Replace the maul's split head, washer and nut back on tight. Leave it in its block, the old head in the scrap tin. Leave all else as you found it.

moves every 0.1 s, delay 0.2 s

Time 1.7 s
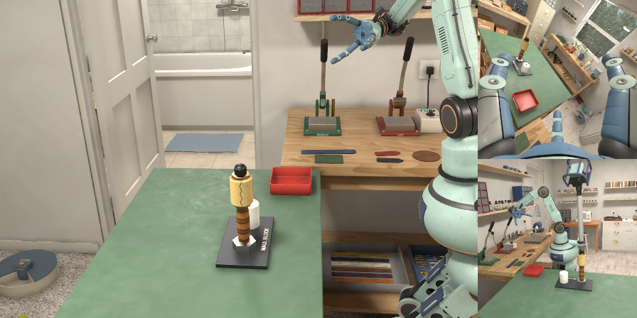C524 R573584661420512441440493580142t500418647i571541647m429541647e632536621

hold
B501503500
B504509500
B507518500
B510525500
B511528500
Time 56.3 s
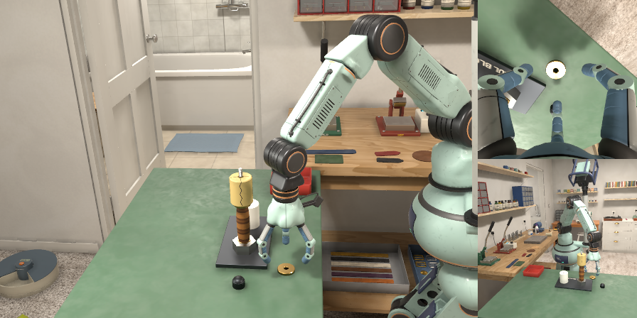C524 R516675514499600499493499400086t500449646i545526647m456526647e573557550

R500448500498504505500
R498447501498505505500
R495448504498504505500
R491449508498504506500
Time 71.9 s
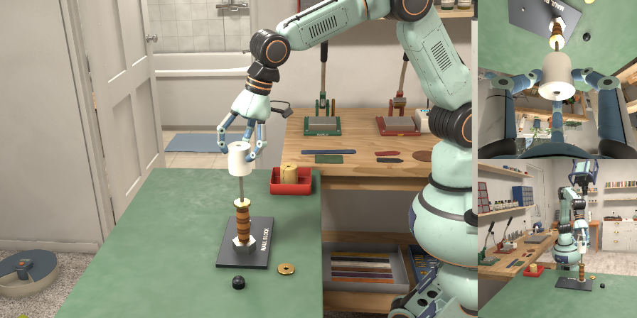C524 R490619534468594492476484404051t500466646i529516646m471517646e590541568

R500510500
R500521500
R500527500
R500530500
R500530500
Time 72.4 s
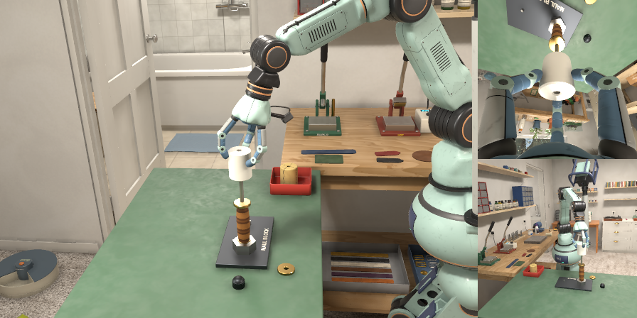C524 R490624534468594492476484404051t500466646i529516646m471517646e589541567

R500528500
R500521500
R501514500
hold
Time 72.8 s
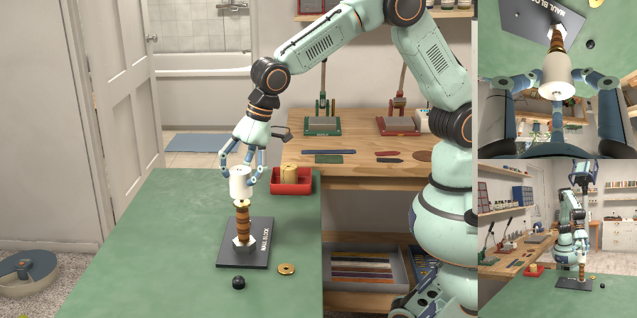C524 R490637534468594492476484404051t500466646i529516646m471517646e586544566

R500501500
hold
hold
Rt500508498i491494497m509494498
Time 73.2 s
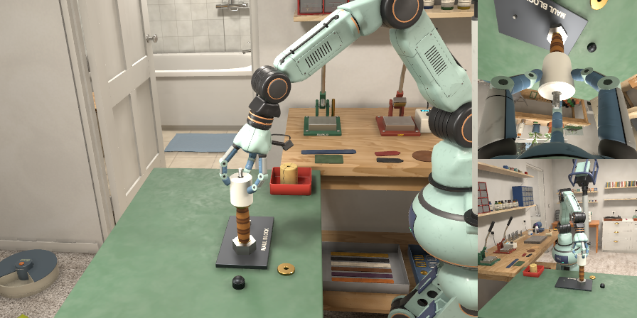C524 R490640534468594492476483404051t500466646i529516646m471517646e585544566

R500499499t500503499i497498499m503498499
Rt500499500i501501500m499501500
R500496500t500497500i503502500m497502500
R500484500t500495500i504503500m496503500
R501471500t500492500i507505500m493504500
R504460498500499499500m495503500
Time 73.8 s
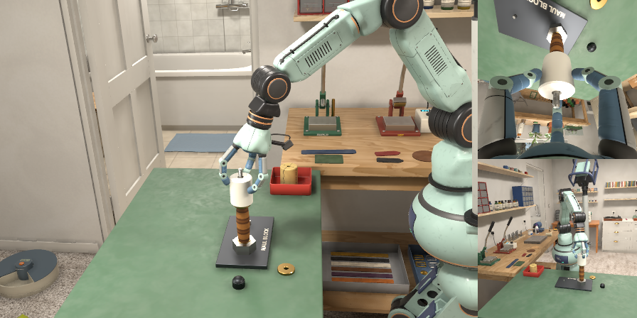C524 R490640534468594492476484404055t500464646i531517646m469517646e585544566

R508456493501498497500t500497500i504503500
R521471483502497495500
R533490472502497494500
R539505467502496494500
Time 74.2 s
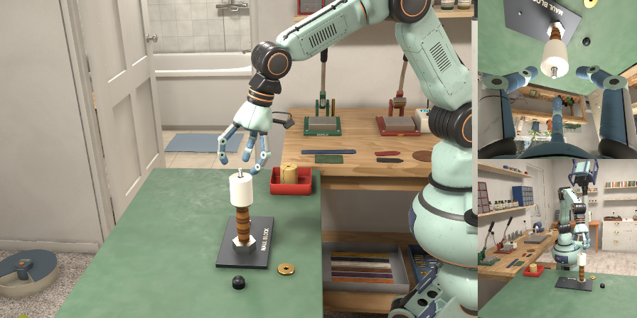C524 R492624533470595491478484404069t500456646i537521646m464521646e590541567

R537517469502496494500
R530530475502496493500
R524540480502496493500
R516548486502496493500
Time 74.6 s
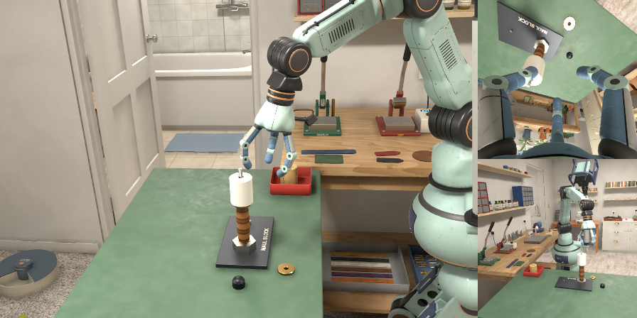C524 R507624520478597493482489402069t500457646i537521646m464521646e594539564

R510551491502496494500
R505554496502496494500
R501552499502496494500
R499553500502496494500
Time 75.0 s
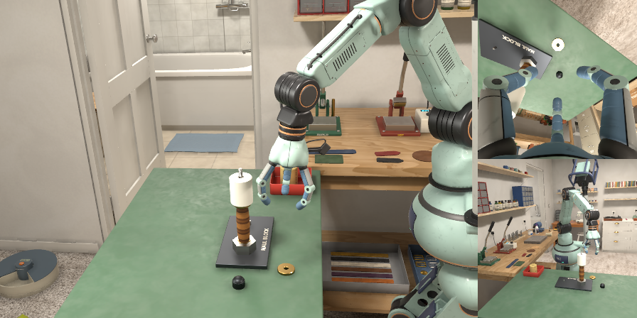C524 R516644514488599496487494401069t500457646i537521646m464521646e589543558

R499552500502497494500
R499550500502497496500
R500544500501498498500
R500532500
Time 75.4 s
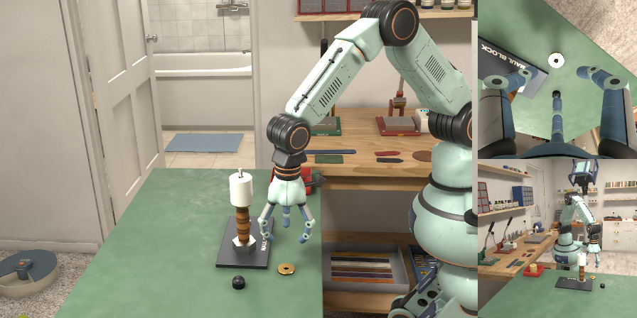C524 R516667514498600499492499400069t500457646i537521646m464521646e577553552

R500521500
R500509500500500500500
R500503500
hold
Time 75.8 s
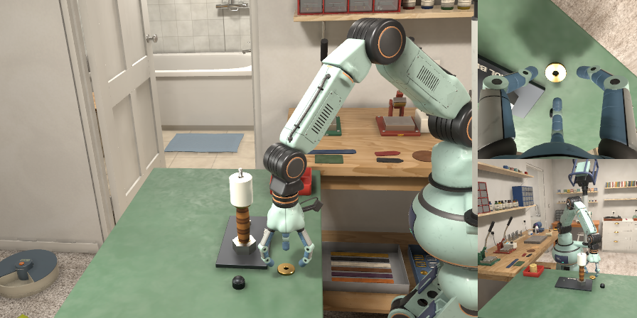C524 R516682513500600500493500400069t500457646i537521646m464521646e570561549

hold
hold
R501507501t500504500i496498500m504498500
R501514502
R501515502t500504500
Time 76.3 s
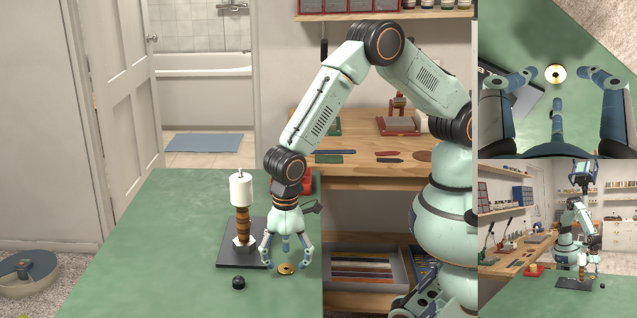C524 R516683513500600500493500400069t500457646i537521646m464521646e570561548

R500511502t500504500i496498500m504498500
R500506501t500504500i496498500m504498500
Rt500504500
R500500500t500504500i496498500m503498500
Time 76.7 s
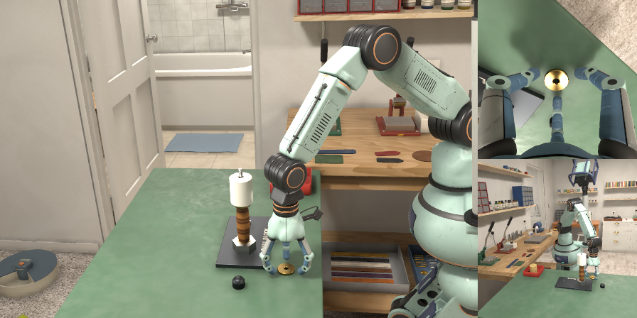C524 R516688514500600500493500400061t500461646i533519646m467519646e568564548

Rt500504500i496498500m503498500
Rt500504500m503498500
Rt500504500i497498500m503498500
Rt500504500i497498500m503498500
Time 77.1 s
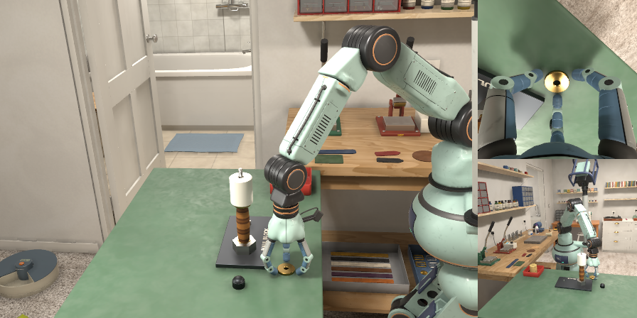C524 R516689514500600500493500400051t500466646i529517646m471517646e568564548

Rt500504500i497498500m503498500
Rt500504500i497498500m503498500
Rt500504500i497498500m498501500
Rt500499500i497498500
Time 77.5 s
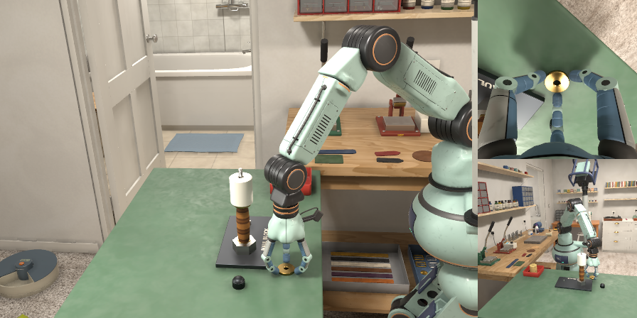C524 R516689514500600500493500400042t500471646i526515646m475515646e568564548

Rt500499500i501500500m500500501
Rt500505498i494496498m508495498
Rt500507498
hold
hold
